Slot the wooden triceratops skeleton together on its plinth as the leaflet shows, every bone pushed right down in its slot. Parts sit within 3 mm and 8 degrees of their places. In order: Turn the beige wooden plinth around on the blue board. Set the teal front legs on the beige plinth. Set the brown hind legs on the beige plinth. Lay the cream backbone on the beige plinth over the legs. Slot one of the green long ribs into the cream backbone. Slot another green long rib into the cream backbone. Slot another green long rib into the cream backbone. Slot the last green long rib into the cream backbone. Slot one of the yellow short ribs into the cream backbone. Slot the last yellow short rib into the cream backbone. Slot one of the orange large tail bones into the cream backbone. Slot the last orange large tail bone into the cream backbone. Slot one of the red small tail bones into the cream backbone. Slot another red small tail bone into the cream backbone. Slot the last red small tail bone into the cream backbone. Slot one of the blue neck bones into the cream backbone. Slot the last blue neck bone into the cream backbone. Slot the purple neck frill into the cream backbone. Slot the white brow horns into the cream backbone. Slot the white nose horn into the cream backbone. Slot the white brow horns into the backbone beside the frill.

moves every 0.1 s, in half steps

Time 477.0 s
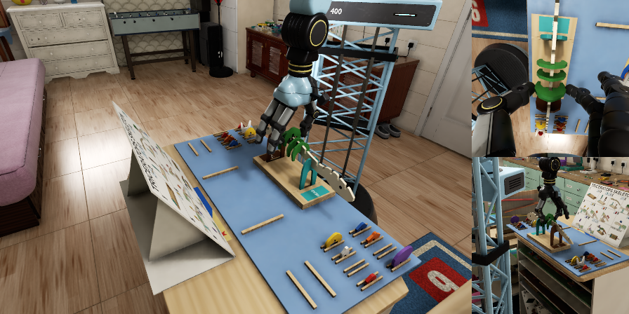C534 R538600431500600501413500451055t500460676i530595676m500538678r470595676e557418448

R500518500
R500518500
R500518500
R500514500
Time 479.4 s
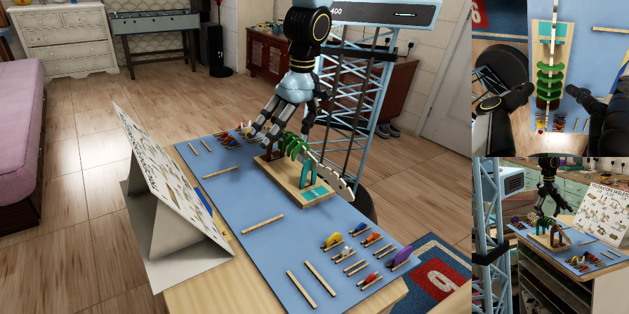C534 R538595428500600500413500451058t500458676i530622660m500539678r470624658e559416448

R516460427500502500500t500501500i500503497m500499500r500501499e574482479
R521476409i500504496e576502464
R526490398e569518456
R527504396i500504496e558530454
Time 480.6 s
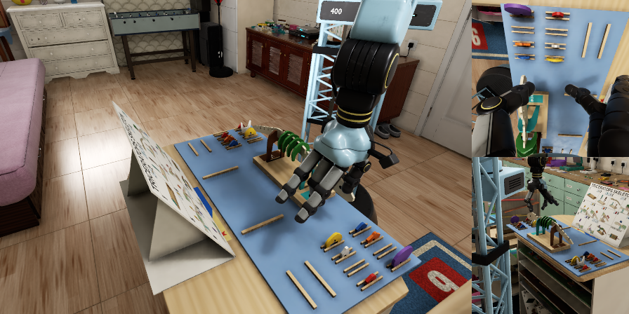C534 R552605369500600501412501453056t500459676i530619662m500538678r470623658e588438423

R513576439
R509574461i500503497
R505566482i500506494
R502546494
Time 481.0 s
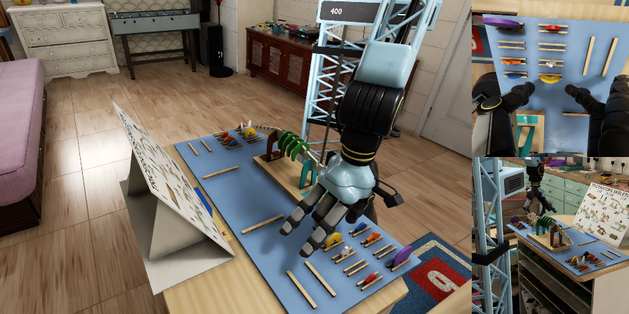C534 R553619362500600501412501453056t500459676i530618663m500538678r470623658e589453416

hold
hold
R499498502
hold
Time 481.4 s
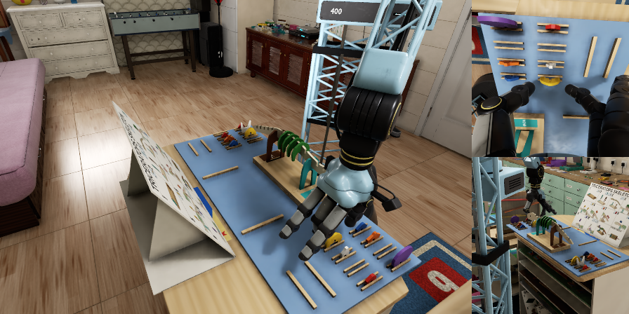C534 R553621362500600500412500453056t500459676i530619662m500538678r470623658e588455415

R499502502
R499516502
R501530503
R499540502
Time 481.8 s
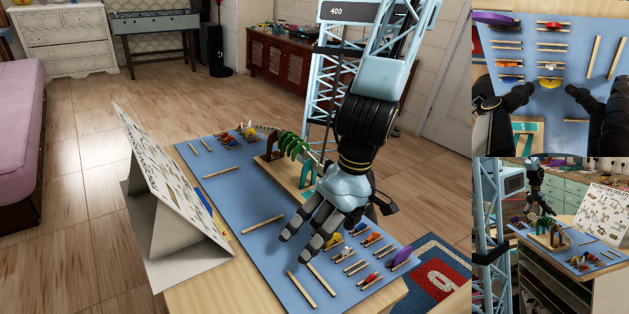C534 R553625362500600500412500453056t500459676i530619662m500538678r470623658e587457415

R500538500499500502500
R500530500
R502522501
hold
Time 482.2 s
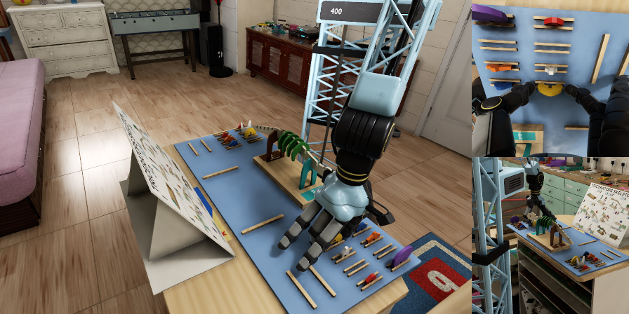C534 R553630362499600500412499453056t500459676i530619662m500538678r470623658e587462413

hold
hold
R500500500t500503500m500497500
Rt500505500m500495500
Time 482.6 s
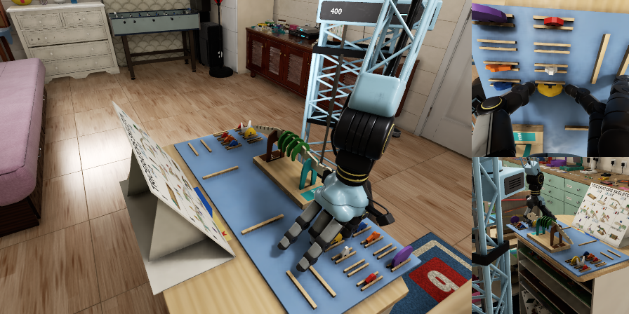C534 R553630362499600500412499453054t500460676i530619662m500537678r470623658e587463413

hold
Rt500505500m500495500
Rt500505500m500495500
Rt500505500
Rt500502499i500505495m500497499r500501499
Rt500504499i500503497m500492498r500499501
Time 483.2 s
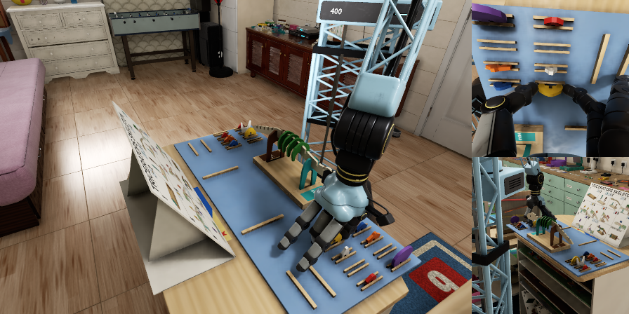C534 R553630362499600500412499453045t500465676i530619662m500533678r470623659e587463413

Rt500507498i500498501m500488497r500494505
Ri500495504r500491507
R500492500t500508498i500495504m500488497r500491507
R500482500i500497502r500492506
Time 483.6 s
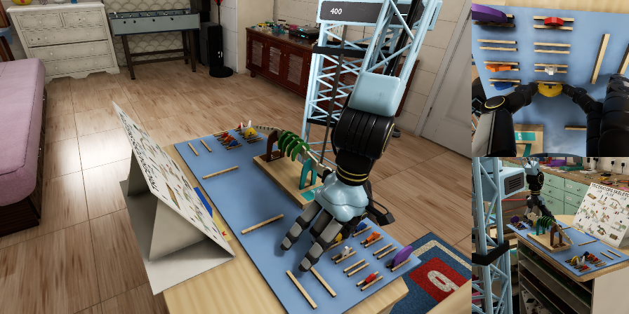C534 R553630362499600500412499453043t500465676i530611668m500532678r470614666e587462413

R499462502i500497502r500492505
R497444508r500492505
R495424518i500497502r500494504
R491410528i500497502r500493504
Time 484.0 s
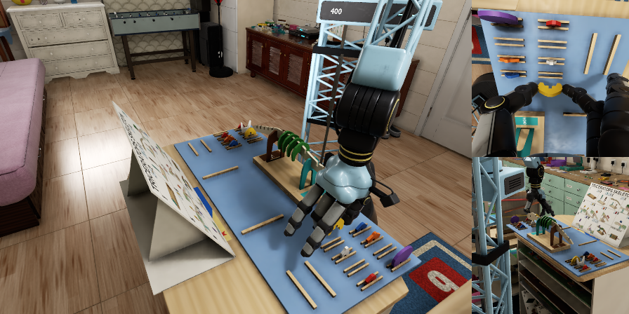C534 R553618365499600499412499453043t500465675i530608670m500532678r470605672e588453416

R486406543
R482410557r500497501
R479420570r500497501
R479426577503500499500r500497501
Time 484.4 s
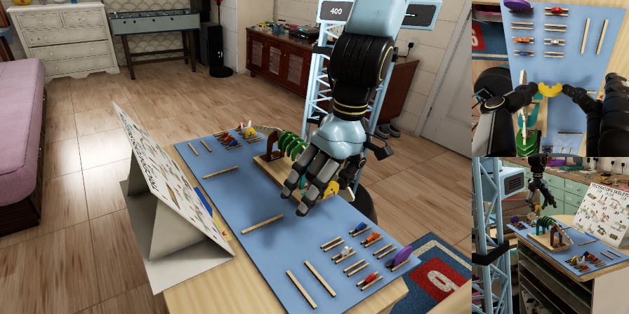C534 R549600376499600499412499453043t500465675i530606671m500532678r470600674e586434425

R477436583r500496502
R476444589r500495502
R474452595
R472458599
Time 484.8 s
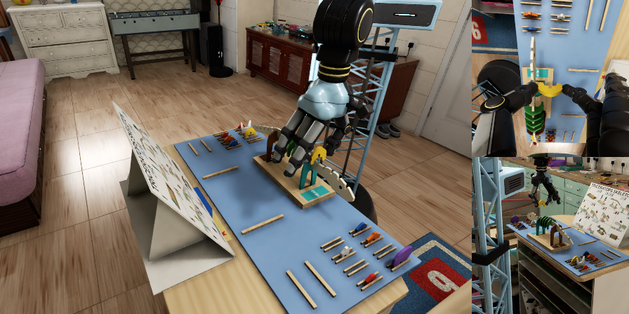C534 R545589395499600499412499453043t500465675i530606671m500532678r470595676e582420435

R471468600
R470476602
R470484605
R470490605
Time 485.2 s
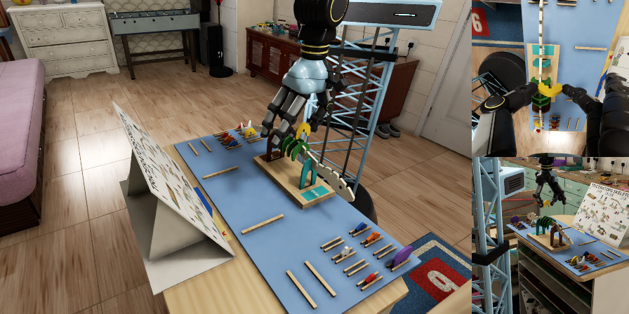C534 R539585415499600500412499453043t500465675i530606671m500532678r470594676e574410446

R470502605
R470514605
R472528594
R479540577501500498500
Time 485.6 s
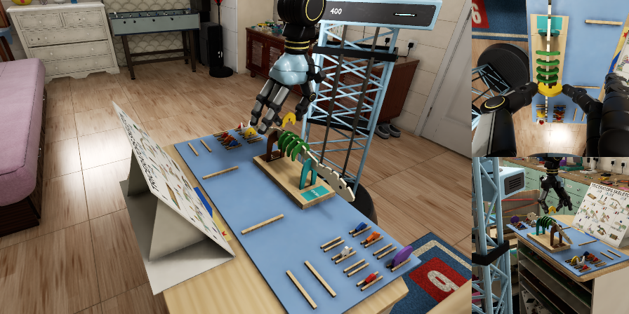C534 R534588435499600500412499453043t500465675i530606671m500532678r470594676e562408455

R485548552
R494548527
R499538509
hold
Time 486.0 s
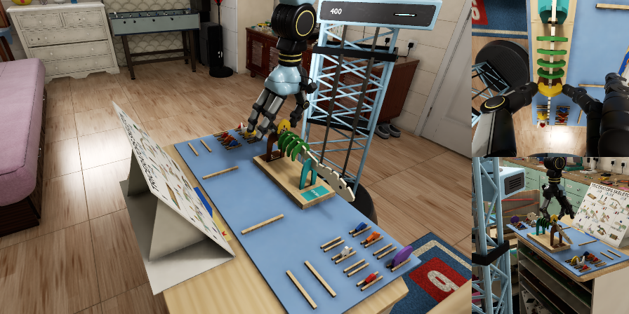C534 R532597440500600500412500453043t500465675i530606671m500532678r470594676e552414455

R500504500
hold
hold
R499504502501500503500
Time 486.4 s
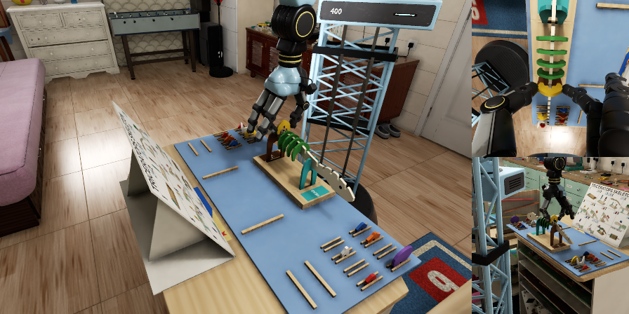C534 R532597440500600500412500453043t500465675i530606671m500532678r470594676e551414455

R499508502
R501512503501500503500
R500514500
R500516500
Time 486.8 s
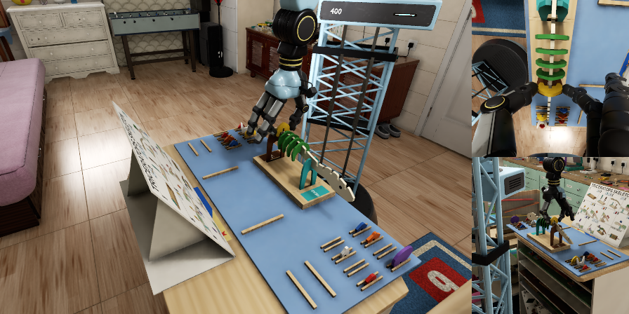C534 R532599441498600501412499453043t500465675i530606671m500532678r470594676e551416453

R500518500
R500518500
R500518500
R500516500
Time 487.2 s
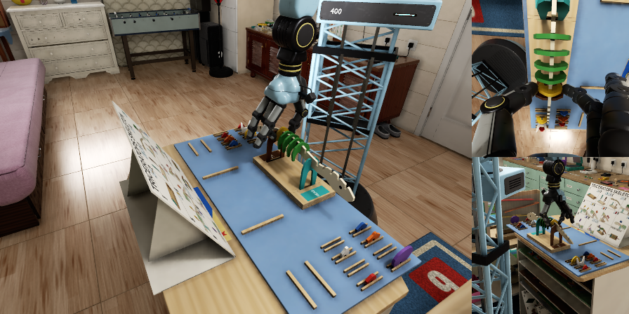C534 R532603441498600501412499453043t500465675i530606671m500532678r470594676e549419451

R502514501
hold
hold
hold
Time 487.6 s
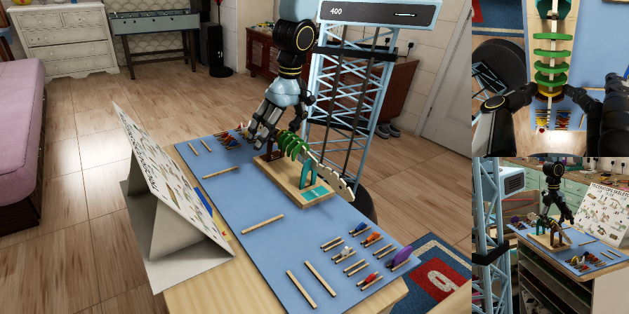C534 R532604441498600501412499453043t500465675i530606671m500532678r470594676e548421451

Rt500504500m500494499
Rt500501500m500499500
Rt500499500m500501500
hold
Rt500499500m500501500
Rt500499500
Rt500495500i500501499m500505500r500502499
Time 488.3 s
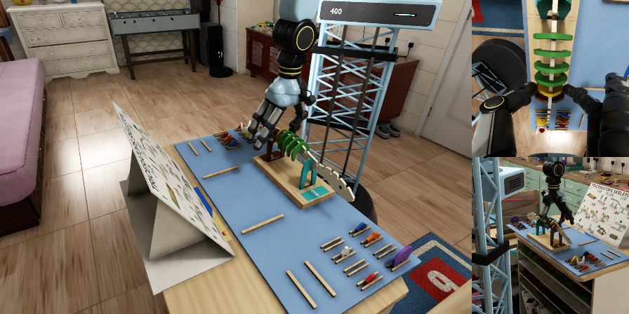C534 R532604441498600501412499453047t500464676i530606671m500534678r470594676e548421451

Rt500494500i500509493m500505500r500515492
Rt500496500i500514490r500517491
Ri500513490r500517490
R499492502i500510492r500515489
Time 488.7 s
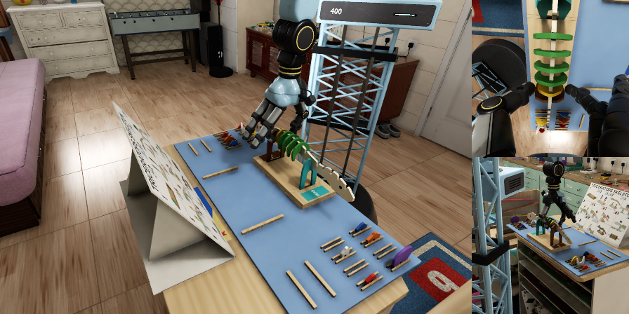C534 R532604441498600501412499453056t500459676i530619662m500538678r470610668e548421451

R498476503r500513490
R493468515r500510492
R485474533i500505496
R474488559r500503498
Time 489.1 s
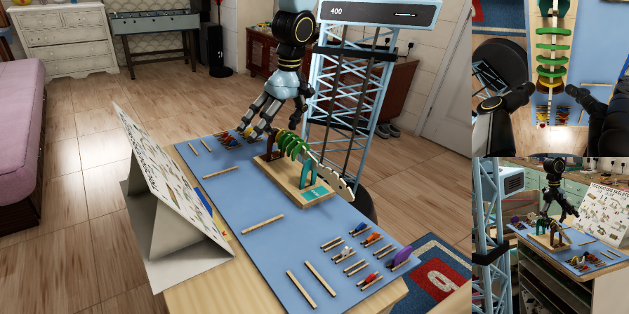C534 R531600444498600501412499453056t500459676i530622659m500539678r470623658e548416455

R464498581498502499500
R460508598
R457514603
R456522600501502498500
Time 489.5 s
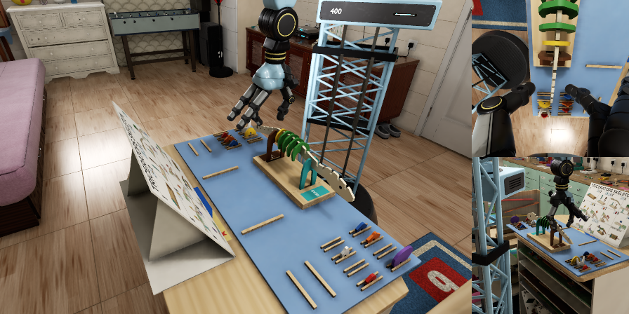C534 R524601462498600500411498454056t500459676i530625657m500539678r470625657e534416468

R457526599
R459530597501504498500
R460536595
R463546586
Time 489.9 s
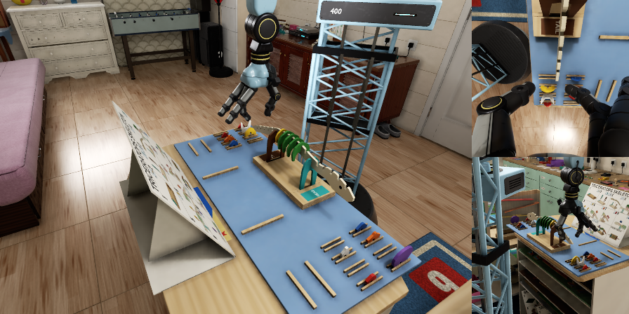C534 R516607481500600500410500456056t500459676i530625657m500539678r470625657e519422483

R469556573500502500500
R479558551
R490556527
R496540509
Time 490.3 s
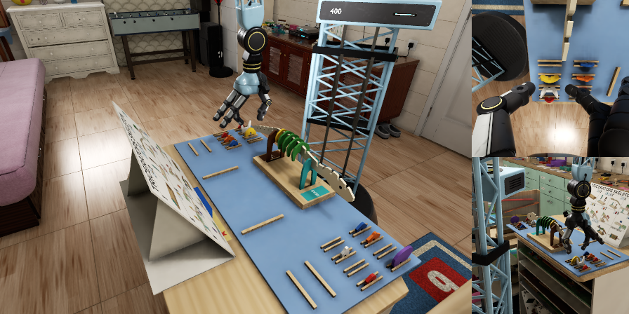C534 R511618492500600500410500456056t500459676i530625657m500539678r470625657e506433491

R499520502
R500504500
hold
hold
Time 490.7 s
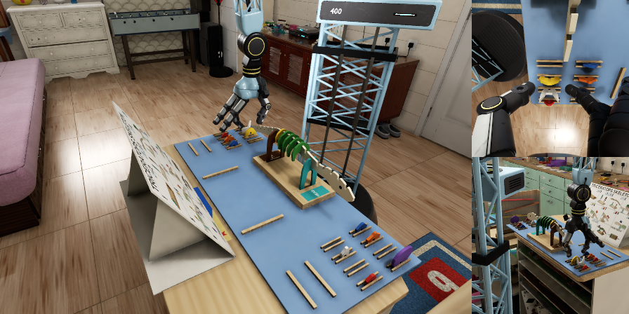C534 R511620493500600500410500456056t500459676i530625657m500539678r470625657e505436491

R502516501
R502532504498502499500
R501542503
R499540502
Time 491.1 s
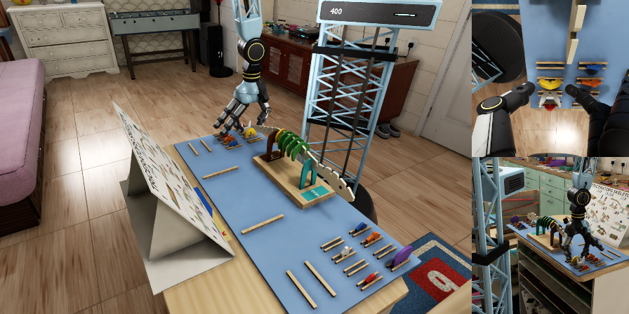C534 R511626493500600500410500457056t500459676i530625657m500539678r470625657e502441492

R501532498e483534501
R503522499e488524504
R500510500e493510503
Re498504499
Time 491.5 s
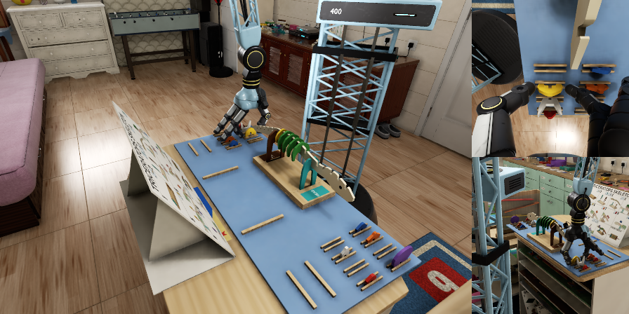C534 R511631493500600500410500457056t500459676i530625657m500539678r470625657e499446492

hold
Rt500502500m500498500
Rt500505500m500495500
hold
